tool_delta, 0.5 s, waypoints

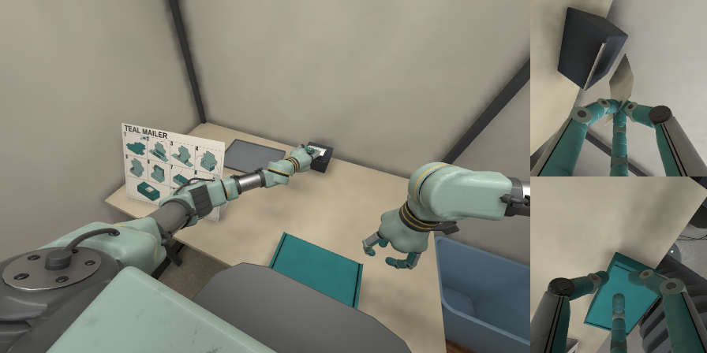R 285 486 205, 0 100 0, -49 0 -87, 30, tips 0 -23 147, 20 12 147, -20 12 147. L 195 531 633, 64 24 73, -60 -43 67, 0, tips 0 8 146, 7 -3 147, -5 -1 146. Base. Camera 676, 0 73 68, 100 0 0

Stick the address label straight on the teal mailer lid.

R500500500500500500501t500501500i500500500m500500500 L493502495500500500500t500489494i485509490m514507491
